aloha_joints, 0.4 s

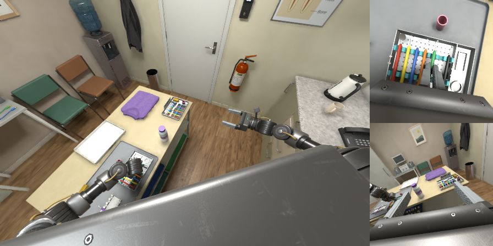R joints -10 57 -16 94 -14 31 -131, 479 -378 298, 69 71 -16, 70 -70 -15, 110. L joints 17 28 -59 88 -28 -80 -44, 403 254 44, 26 33 -91, 78 -63 0, 7. Torso joints 933. Base. Camera 119 -19 881, 54 -15 -83, -26 -96 0
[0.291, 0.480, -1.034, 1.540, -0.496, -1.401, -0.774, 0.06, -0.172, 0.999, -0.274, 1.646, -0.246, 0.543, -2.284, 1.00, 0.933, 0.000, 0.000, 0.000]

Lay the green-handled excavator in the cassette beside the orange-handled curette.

[0.297, 0.481, -1.047, 1.528, -0.488, -1.390, -0.771, 0.00, -0.171, 0.999, -0.274, 1.645, -0.247, 0.544, -2.284, 1.00, 0.933, 0.000, 0.000, 0.000]
